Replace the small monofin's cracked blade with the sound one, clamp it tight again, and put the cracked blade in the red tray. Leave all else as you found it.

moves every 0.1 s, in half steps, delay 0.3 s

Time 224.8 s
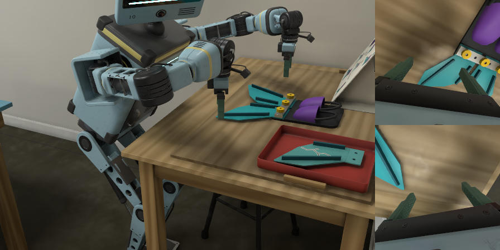C527 R522651574500600500494500400110e471605517 L600650665500600500470500405110e560612727

hold
hold
hold
hold
hold
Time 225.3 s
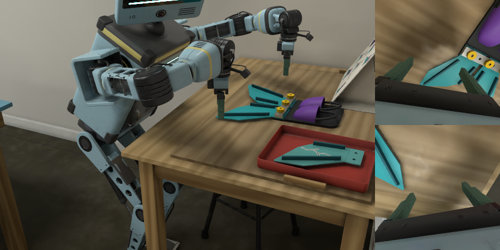C527 R522651574500600500494500400110e471605517 L600650668500600500472500404110e558613731

hold
hold
hold
hold
hold
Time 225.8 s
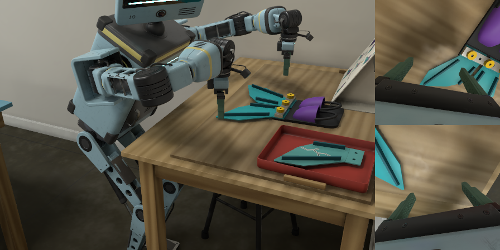C527 R522651574500600500494500400110e471605517 L600650668500600500472500404110e559613731

done
